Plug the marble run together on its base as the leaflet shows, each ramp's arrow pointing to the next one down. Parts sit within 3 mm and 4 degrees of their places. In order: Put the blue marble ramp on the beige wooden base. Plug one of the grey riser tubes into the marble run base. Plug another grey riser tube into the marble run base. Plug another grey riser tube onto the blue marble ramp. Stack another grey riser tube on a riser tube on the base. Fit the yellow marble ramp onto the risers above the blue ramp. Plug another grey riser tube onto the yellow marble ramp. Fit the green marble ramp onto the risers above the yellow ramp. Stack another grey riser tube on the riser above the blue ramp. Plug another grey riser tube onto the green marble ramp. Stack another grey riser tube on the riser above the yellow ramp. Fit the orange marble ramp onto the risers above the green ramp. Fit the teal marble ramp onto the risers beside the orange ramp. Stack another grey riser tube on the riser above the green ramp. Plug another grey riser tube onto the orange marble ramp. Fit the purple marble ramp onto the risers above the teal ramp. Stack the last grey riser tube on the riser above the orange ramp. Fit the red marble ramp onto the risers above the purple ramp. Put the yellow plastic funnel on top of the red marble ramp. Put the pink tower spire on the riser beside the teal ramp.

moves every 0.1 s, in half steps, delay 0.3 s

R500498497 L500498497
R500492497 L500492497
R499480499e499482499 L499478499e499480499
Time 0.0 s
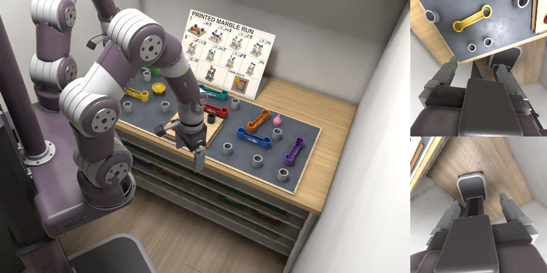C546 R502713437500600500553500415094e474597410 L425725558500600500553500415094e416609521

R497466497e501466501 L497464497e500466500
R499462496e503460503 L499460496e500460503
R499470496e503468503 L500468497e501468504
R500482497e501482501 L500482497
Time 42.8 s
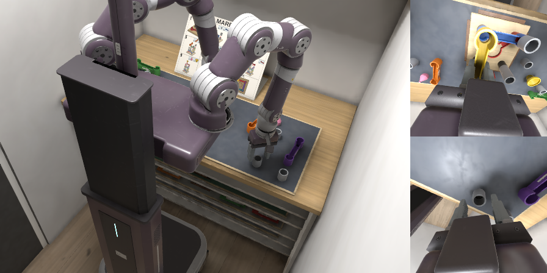C546 R566764484500600500597500525056e569637486 L517741527499600500411499545020e492619517

R497512499501502497460 L497522499
R497504499501502497460 L497514499
R497500499500500500460 L497510499
R497498499500500500490e493500495 L497506499e504506503
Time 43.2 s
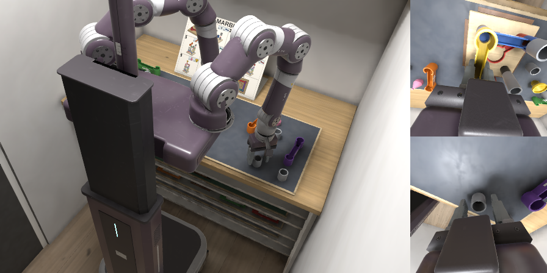C546 R567769485499600500597501525056e570642487 L517750527499600500411499545020e496628518

R499498498500500500490
R499498498500500500490
hold
hold
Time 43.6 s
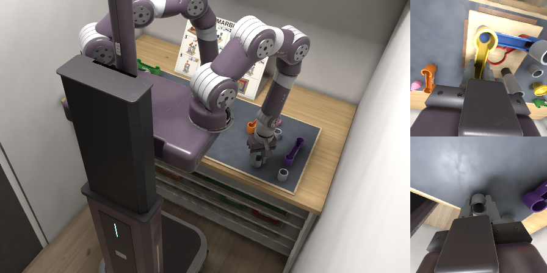C546 R567770485500600500597500524033e569643487 L517753527500600500411500545020e497629518

hold
R497472499 L497504499500500500521
R495446503 L497502499
R479438517 L497500499
R461440535 L497490499500500500507
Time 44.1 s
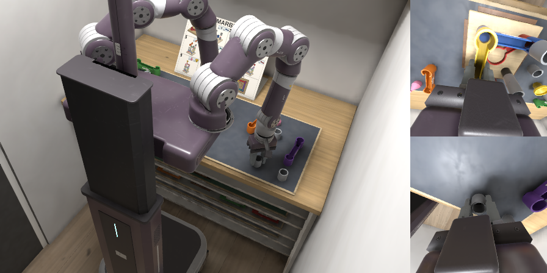C546 R567769485500600500597500524033e569643486 L517753527500600500411500545020e497629518

R450444547 L496466500
R443450555 L493444504501498497500
R438456555 L479438521500490500500
R434458552 L466444544500480500500
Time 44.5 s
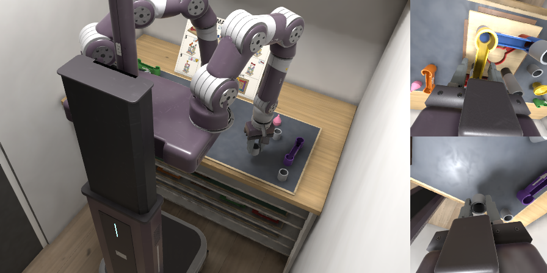C546 R562756490501600500597499524033e562630489 L517752527499600500411499545048e497629518

R429460546 L452466566500470500500
R424460540e431462536 L440488581499464503500e478490531
R420460533e433462535 L435498586499464503500e458500563
R419460526 L436500587500464500500
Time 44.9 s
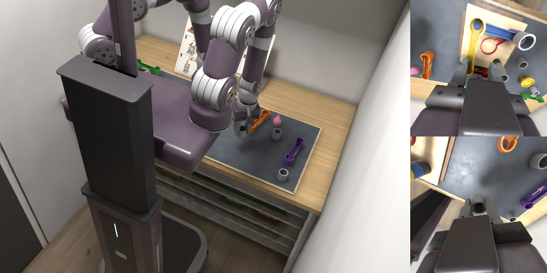C546 R548746502500600500597499524033e547621498 L512740534501600500406501535048e490618521

R419462520500498500500 L435502586502462499500
R418462514 L436504583503462501500
R422464510 L437508585501464502500
R429468510 L440512586501464502500
